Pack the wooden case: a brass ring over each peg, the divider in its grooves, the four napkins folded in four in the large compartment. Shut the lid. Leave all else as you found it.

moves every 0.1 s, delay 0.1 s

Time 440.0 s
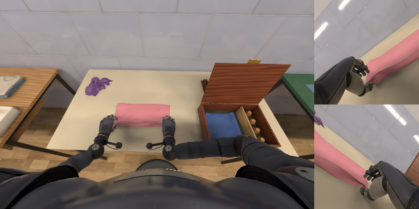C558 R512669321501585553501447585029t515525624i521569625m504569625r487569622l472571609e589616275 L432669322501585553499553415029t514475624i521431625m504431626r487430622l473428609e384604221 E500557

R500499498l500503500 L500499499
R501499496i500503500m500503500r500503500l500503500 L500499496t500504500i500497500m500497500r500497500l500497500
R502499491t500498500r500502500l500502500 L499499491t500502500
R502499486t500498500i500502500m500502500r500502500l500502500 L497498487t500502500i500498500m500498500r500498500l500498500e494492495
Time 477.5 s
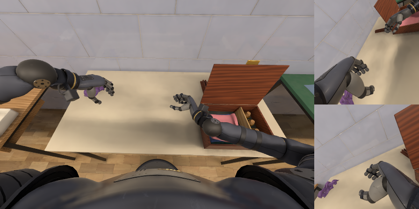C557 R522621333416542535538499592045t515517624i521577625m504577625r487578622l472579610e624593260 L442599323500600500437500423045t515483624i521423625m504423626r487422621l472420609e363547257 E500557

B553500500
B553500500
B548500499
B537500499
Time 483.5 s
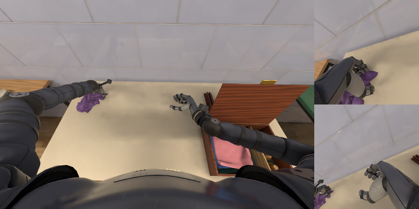C558 R522622332416542535538500592045t515517624i521577625m504577625r487578622l472579610e624593258 L395671382501600499549499413045t515483624i521423625m504423626r487422621l472420609e393577296 E500557

L500509499
L500507499
L499505500e504500503
L500504499
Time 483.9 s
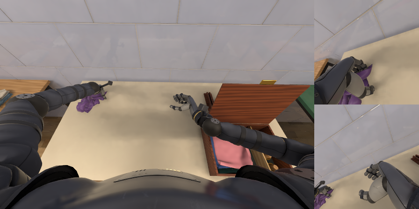C558 R522622333416542535538500592045t515517624i521577625m504577625r487578622l472579610e624593259 L395673383501600499549499413045t515483624i521423625m504423625r487422621l472420609e394579296 E500557

hold
hold
Lt500496500i500504500m500504500r500504501l500503500
Lt500495500i500505500m500505500r500505500l500504500
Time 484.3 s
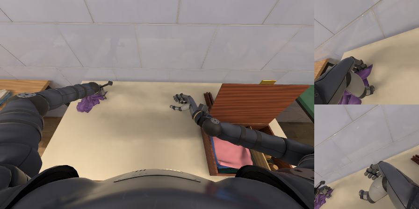C558 R522622333416542535538500592045t515517624i521577625m504577625r487578622l472579610e624593259 L395674383500600500549500413044t515483624i521424625m504424625r487423621l472421609e395578297 E500557

Lt500495500i500505500r500505500l500504500
Lt500496500i500505500m500504500r500505500l500504500
Lt500496500i500504500m500504500r500505500l500504500
Lt500496500i500504500m500504500r500505500l500504500
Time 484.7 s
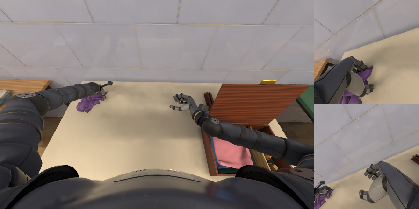C558 R522622333416542535538500592045t515517624i521577625m504577625r487578622l472579610e624593259 L395674383500600500549500413033t515478624i521429625m504430625r487429621l472426609e395578297 E500557

Lt500496500i500504500m500504500r500505500l500505500
Lt500496500i500504500m500504500r500504500l500505500
Lt500496500i500504500m500504500r500504500l500505500
Lt499496500i500504500m500504500r500504500l500506500
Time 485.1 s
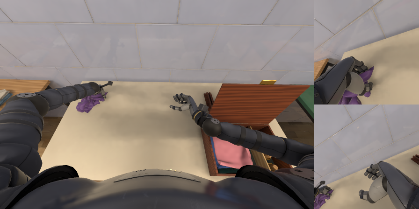C558 R522622333416542535538500592045t515517624i521577625m504577625r487578622l472579610e624593259 L395674383500600500549500413023t516473624i521434625m504435625r487434621l472432609e395578297 E500557

Lt499496500i500504500m500504500r500504500l500506500
Lt500496500i500504500m500504500r500504500l500506500
Lt500496500i500504500m500504500r500504500l500506500
Lt500496500i500504501m500504501r500504500l500506500
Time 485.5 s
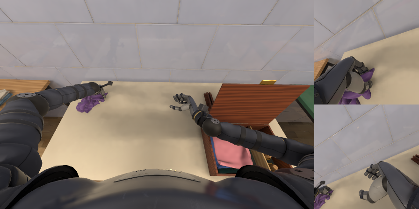C558 R522622333416542535538500592045t515517624i521577625m504577625r487578622l472579610e624593259 L395674383501600500549499413013t515468624i521439625m504440625r487439621l472439610e395578297 E500557

Lt500495500i500504501m500504501r500504501l500506500
Lt500495500i500505500m500504500r500504501l500506500
Lt500495500i500507500m500505500r500505500l501506500
Lt500495500i500506500m500505500r500506500l501505500
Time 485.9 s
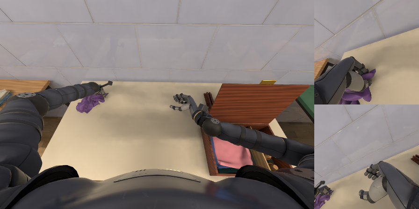C558 R522622333416542535538500592045t515517624i521577625m504577625r487578622l472579610e624593259 L395673383501600500549499413002t515463625i521445626m504446625r487445622l472448610e394578297 E500557

Lt500494500i500507499m500505500r500505500
Lt500492499i500507498m500505500r500505500
Lt500493499i500504499m500501500r500504500
Lt501484494i499509496m501503498
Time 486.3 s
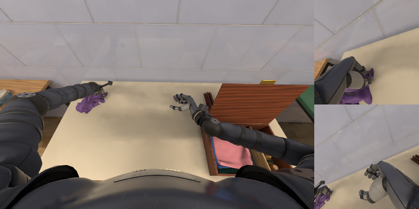C558 R522622333416542535538500592045t515517624i521577625m504577625r487578622l472579610e624593259 L395673383501600500549499413000t515462626i521449626m504450626r487451622l473451610e394578297 E500557

Lt502473489i498515494m501506497
L500504499500500500500t503467484i498518492m501508496
hold
hold
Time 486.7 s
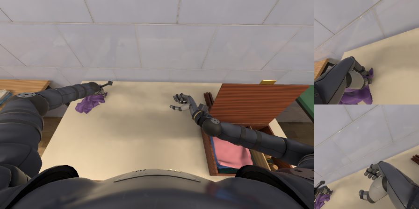C558 R522622333416542535538500592045t515517624i521577625m504577625r487578622l472579610e624593259 L395673383500600500550500413000t515461626i520450625m504450625r487453622l473451610e394578297 E500557

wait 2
L501500499
L501496499
L501488500500501500500
L501481499500502500500
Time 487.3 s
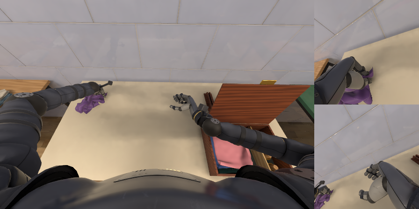C558 R522622332416542535538500592045t515517624i521577625m504577625r487578622l472579610e624593258 L396672382500600499549499413000t515461625i520450626m505451625r487453622l473451610e394578296 E500557

L501477498
L502476498500502500500
L504476499501502500500
L506476498501502500500
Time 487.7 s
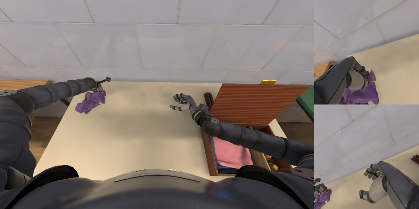C558 R522622333416542535538500593045t515517624i521577625m504577625r487578622l472579610e624593258 L397661382500600500547500411000t515461625i520450626m505451625r487453622l473451610e387571294 E500557

L510474497501503500500e490484496
L513472496502504501500
L514471495502504501500
L515471495502504501500
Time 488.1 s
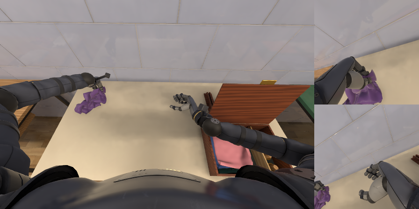C558 R522622332416542535538500592045t515517624i521577625m504577625r487578622l472579610e624593258 L401650380499600503542503409000t515461625i520450626m505451625r487453622l473451610e384565291 E500557

L515472495502504501500
L515472495502504500500
L516471495502505500500e493486494
L515471495502505501500e494485495
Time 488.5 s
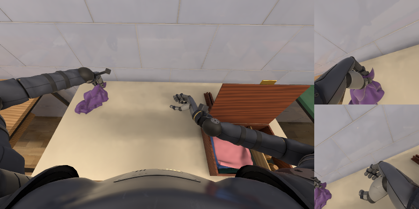C558 R522622332416542535538500593045t515517624i521577625m504577625r487578622l472579610e624593258 L408638378498600506537506407000t515461625i520450626m505451625r487453622l473451610e380561288 E500557

L515471495502504501500
L515471495502504501500
L516471495502504501500
L515472495502504501500
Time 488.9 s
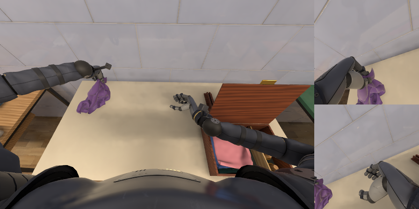C558 R522622332416542535538500593045t515517624i521577625m504577625r487578622l472579610e624593258 L415623376497599510530511405000t515461625i520450626m505451625r487453622l473451610e377554285 E500557

L515472495502505500500
L515472494502505500500
L516471494503505500500e497489497
L516472494503505500500e498489497
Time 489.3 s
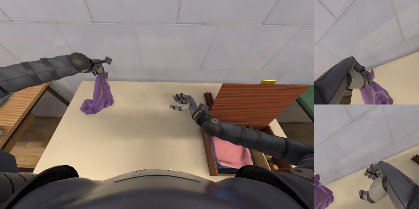C558 R522622332416542535538500592045t515517624i521577625m504577625r487578622l472579610e624593258 L422610374497599515522515404000t515461625i520450626m505451625r487453622l473451610e376550283 E500557

L515472494502505500500e498490497
L516472493502505500500e499491498
L516472493502505500500e499490498
L516472494502506500500
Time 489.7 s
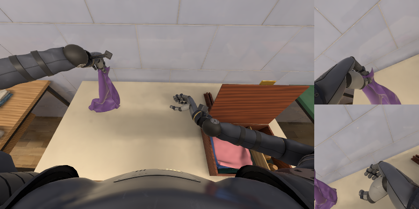C558 R522623333416542535538500592045t515517624i521577625m504577625r487578622l472579610e624593258 L429599371498598519515519403000t515461625i520450626m505451625r487453622l473451610e375547282 E500557

L516472494503506500500
L516472493503505500500
L515471493502505500500
L516472494502506500500
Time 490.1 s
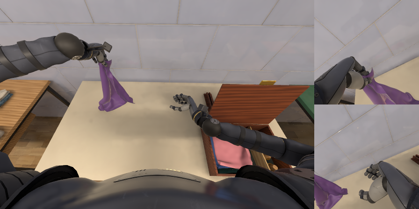C558 R522623332416542535538500592045t515517624i521577625m504577625r487578622l472579610e624593258 L435588369500597522508522403000t515461625i520450626m505451625r487453622l473451610e375544282 E500557

L516472494502506500500
L516472494503505500500e502487500
L516471493503505500500
L516471493502505500500
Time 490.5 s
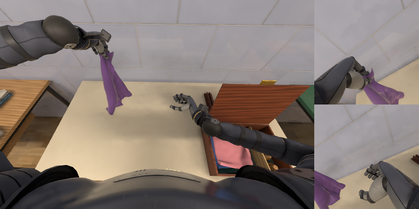C558 R522622332416542534538500593045t515517624i521577625m504577625r487578622l472579610e624593258 L443573366502596527499527404000t515460625i520450625m505451625r487453622l473451610e376537282 E500557

L515472493502506500500
L515473494502506500500
L516472494503505500500
L516472494503505500500
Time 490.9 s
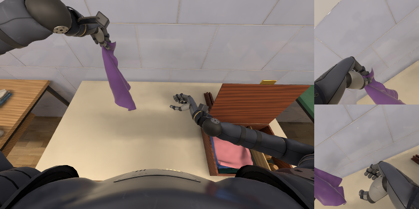C558 R522622332416542535538500592045t515517624i521577625m504577625r487578622l472579610e624593258 L450561363504595530491530405000t515460625i520450625m505451625r487453622l473451610e377533283 E500557

L515472493502505500500
L514474494502505500500
L511480495502504500500e504489501
L507487497501503500500
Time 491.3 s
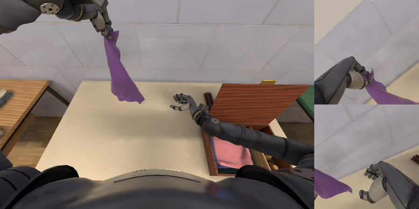C558 R522622332416542535538500592045t515517624i521577625m504577625r487578622l472579610e624593258 L456551361506594533485533407000t515460625i520450625m505451625r487453622l473451610e379530284 E500557

L503493499
hold
L500500500
hold
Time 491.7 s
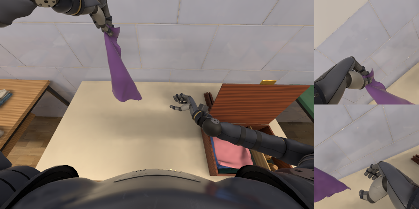C558 R522622332416542535538500592045t515517624i521577625m504577625r487578622l472579610e624593258 L457548360506594533483534407000t515460625i520450625m505451625r487453622l473451610e380528284 E500557

hold
hold
hold
L501500500
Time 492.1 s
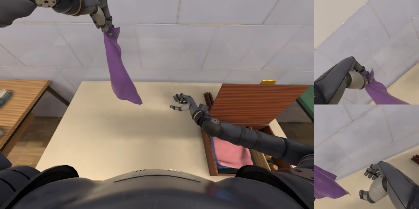C558 R522622332416542535538500592045t515517624i521577625m504577625r487578622l472579610e624593258 L457548360506594533483534407000t515460625i520450625m505451625r487453622l473451610e380528284 E500557

hold
hold
hold
hold
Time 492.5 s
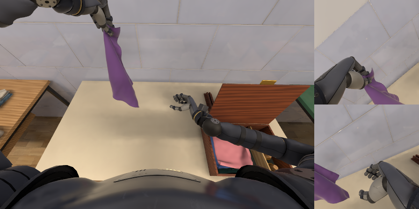C558 R522622332416542535538500592045t515517624i521577625m504577625r487578622l472579610e624593258 L457548360506594533483534407000t515460625i520450625m505451625r487453622l473451610e380528284 E500557

hold
hold
hold
hold
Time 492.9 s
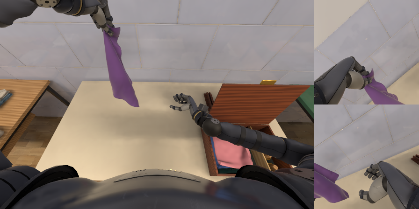C558 R522622332416542535538500592045t515517624i521577625m504577625r487578622l472579610e624593258 L457548360506594533483534407000t515460625i520450625m505451625r487453622l473451610e380528284 E500557

B498500500
B489500500
B474500500
B460500501
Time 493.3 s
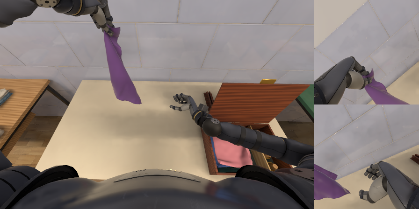C558 R522623332416542534538501593045t515517624i521577625m504577625r487578622l472579610e624593256 L457549360506594532483533407000t515460625i520450625m505451625r487453622l473451610e380528282 E500557

B450500501
B447500501
B450500501
B459500501
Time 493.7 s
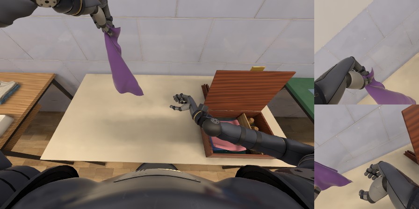C557 R522622333416542535538499592045t515517624i521577625m504577625r487578622l472579610e624593260 L458548361506594533483534408000t515460625i520450625m505451625r487453622l473451610e380528286 E500557

B473500501
B489500501
hold
hold
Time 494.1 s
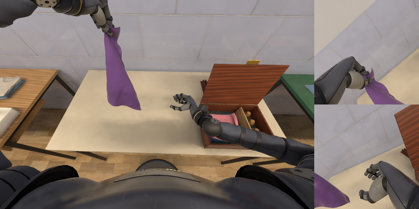C557 R522622333416542535538499592045t515517624i521577625m504577625r487578622l472579610e624593260 L457548361506594533483534408000t515460625i520450625m505451625r487453622l473451610e380528286 E500557

hold
hold
hold
hold
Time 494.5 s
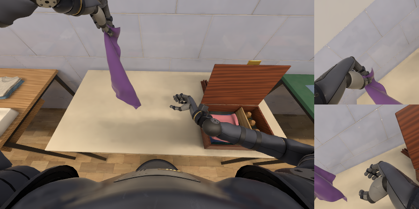C558 R522622333416542535538500592045t515517624i521577625m504577625r487578622l472579610e624593259 L457548361506594533483533407000t515460625i520450625m505451625r487453622l473451610e380528285 E500557

hold
hold
hold
hold
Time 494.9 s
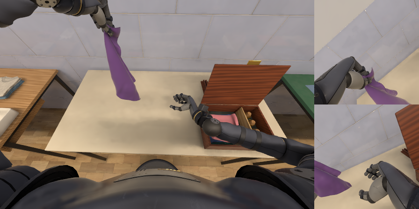C558 R522622332416542535538500592045t515517624i521577625m504577625r487578622l472579610e624593258 L457548360506594533483533407000t515460625i520450625m505451625r487453622l473451610e380528284 E500557

hold
hold
hold
hold
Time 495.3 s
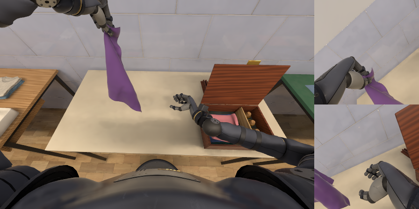C558 R522622332416542535538500592045t515517624i521577625m504577625r487578622l472579610e624593258 L457548360506594533483534407000t515460625i520450625m505451625r487453622l473451610e380528284 E500557

hold
hold
hold
hold
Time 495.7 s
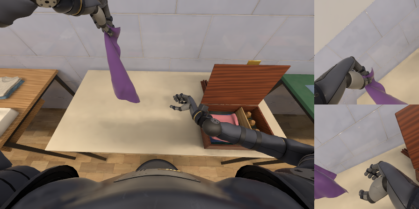C558 R522622332416542535538500592045t515517624i521577625m504577625r487578622l472579610e624593258 L457548361506594533483534407000t515460625i520450625m505451625r487453622l473451610e380528284 E500557

hold
hold
hold
hold
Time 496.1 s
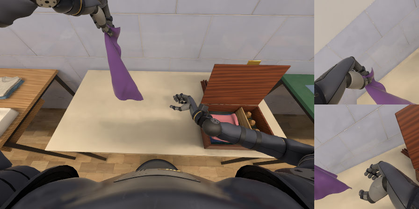C558 R522622332416542535538500592045t515517624i521577625m504577625r487578622l472579610e624593258 L457548360506594533483534407000t515460625i520450625m505451625r487453622l473451610e380528284 E500557

hold
hold
hold
hold
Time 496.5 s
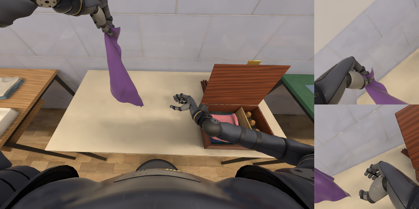C558 R522622332416542535538500592045t515517624i521577625m504577625r487578622l472579610e624593258 L457548360506594533483534407000t515460625i520450625m505451625r487453622l473451610e380528284 E500557

hold
hold
hold
hold
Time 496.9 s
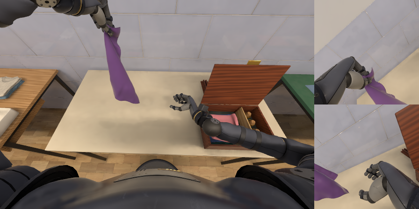C558 R522622332416542535538500592045t515517624i521577625m504577625r487578622l472579610e624593258 L457548360506594533483534407000t515460625i520450625m505451625r487453622l473451610e380528284 E500557

hold
hold
hold
hold
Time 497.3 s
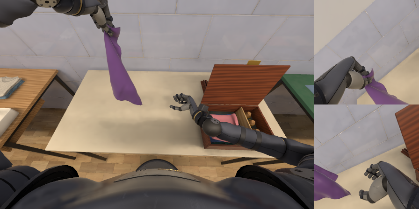C558 R522622332416542535538500592045t515517624i521577625m504577625r487578622l472579610e624593258 L457548360506594533483534407000t515460625i520450625m505451625r487453622l473451610e380528284 E500557

hold
hold
hold
hold
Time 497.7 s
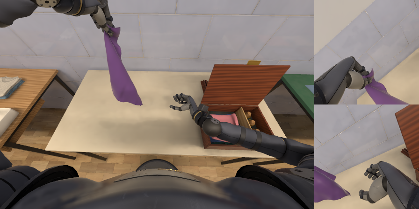C558 R522622332416542535538500592045t515517624i521577625m504577625r487578622l472579610e624593258 L457548360506594533483534407000t515460625i520450625m505451625r487453622l473451610e380528284 E500557

hold
hold
hold
hold
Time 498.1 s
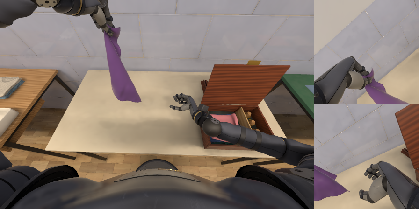C558 R522622332416542535538500592045t515517624i521577625m504577625r487578622l472579610e624593258 L457548360506594533483534407000t515460625i520450625m505451625r487453622l473451610e380528284 E500557

hold
hold
hold
hold
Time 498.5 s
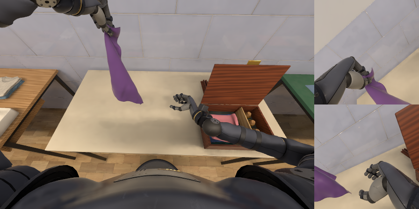C558 R522622332416542535538500592045t515517624i521577625m504577625r487578622l472579610e624593258 L457548360506594533483534407000t515460625i520450625m505451625r487453622l473451610e380528284 E500557

hold
hold
hold
hold
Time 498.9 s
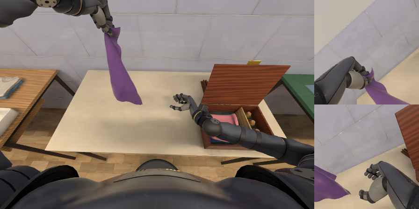C558 R522622332416542535538500592045t515517624i521577625m504577625r487578622l472579610e624593258 L457548360506594533483534407000t515460625i520450625m505451625r487453622l473451610e380528284 E500557

hold
hold
hold
hold
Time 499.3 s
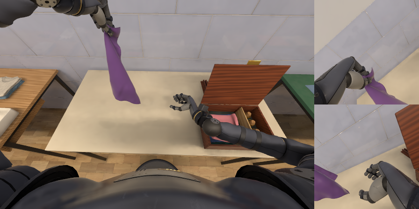C558 R522622332416542535538500592045t515517624i521577625m504577625r487578622l472579610e624593258 L457548360506594533483534407000t515460625i520450625m505451625r487453622l473451610e380528284 E500557

hold
hold
hold
hold
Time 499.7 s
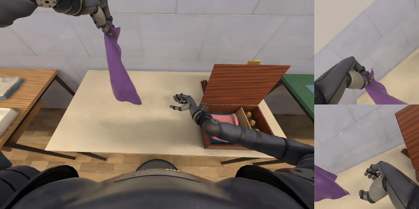C558 R522622332416542535538500592045t515517624i521577625m504577625r487578622l472579610e624593258 L457548360506594533483534407000t515460625i520450625m505451625r487453622l473451610e380528284 E500557

hold
hold
hold
hold
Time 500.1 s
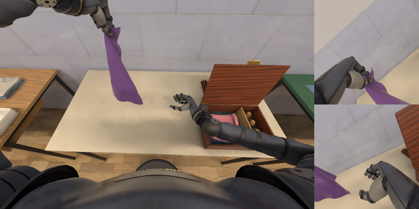C558 R522622332416542535538500592045t515517624i521577625m504577625r487578622l472579610e624593258 L457548360506594533483534407000t515460625i520450625m505451625r487453622l473451610e380528284 E500557

hold
hold
hold
hold
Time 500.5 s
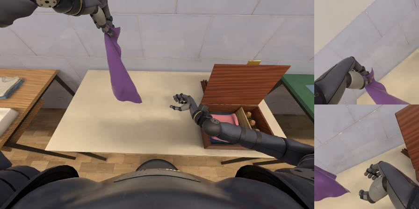C558 R522622332416542535538500592045t515517624i521577625m504577625r487578622l472579610e624593258 L457548360506594533483534407000t515460625i520450625m505451625r487453622l473451610e380528284 E500557

hold
hold
hold
hold
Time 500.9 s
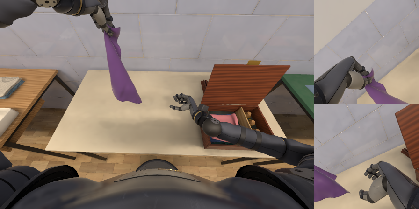C558 R522622332416542535538500592045t515517624i521577625m504577625r487578622l472579610e624593258 L457548360506594533483534407000t515460625i520450625m505451625r487453622l473451610e380528284 E500557

hold
hold
hold
hold
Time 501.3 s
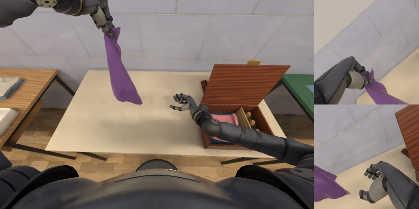C558 R522622332416542535538500592045t515517624i521577625m504577625r487578622l472579610e624593258 L457548360506594533483534407000t515460625i520450625m505451625r487453622l473451610e380528284 E500557

hold
hold
hold
hold
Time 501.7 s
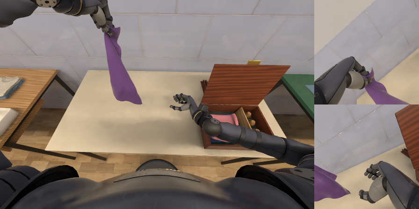C558 R522622332416542535538500592045t515517624i521577625m504577625r487578622l472579610e624593258 L457548360506594533483534407000t515460625i520450625m505451625r487453622l473451610e380528284 E500557

hold
hold
hold
hold
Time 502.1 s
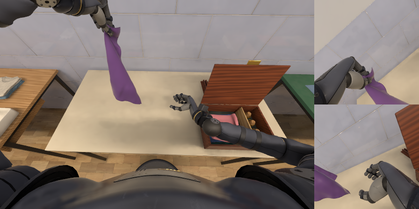C558 R522622332416542535538500592045t515517624i521577625m504577625r487578622l472579610e624593258 L457548360506594533483534407000t515460625i520450625m505451625r487453622l473451610e380528284 E500557

hold
hold
hold
hold
